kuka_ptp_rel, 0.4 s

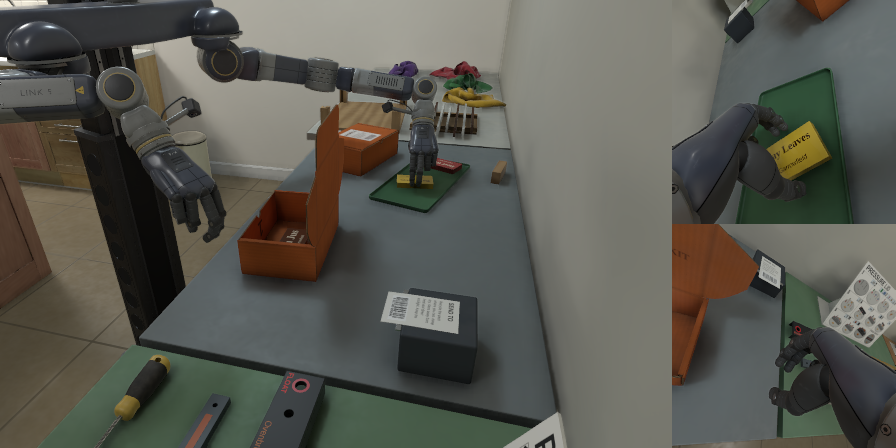R joints 66 98 -87 117 68 -67 58, 473 -231 169, 0 0 -100, 100 -1 0, 28, tips 15 25 124, 24 68 125, 6 69 125, -10 41 66, -22 39 60. L joints 59 77 -84 35 115 -82 -92, 535 469 31, 0 0 -100, -47 88 0, 74, tips 15 -2 124, 24 -91 125, 6 -91 125, -10 -40 66, -21 -39 60. Torso joints 573. Base. Camera 1030 -653 539, -49 72 -48, 83 56 -1

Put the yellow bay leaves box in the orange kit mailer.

R: GRIP(28.3)
L: PTP_REL {A1 -0.52, A2 -0.95, A3 0.13, A4 -1.01, A5 -0.43, A6 0.48, A7 -0.90}
L: GRIP(66.6)
L: SET_thumb({thumb_x -0.1, thumb_y -3.9, thumb_z 0.0})
L: SET_index({index_x 0.1, index_y 4.6, index_z 0.1})
L: SET_middle({middle_x 0.0, middle_y 4.7, middle_z 0.0})
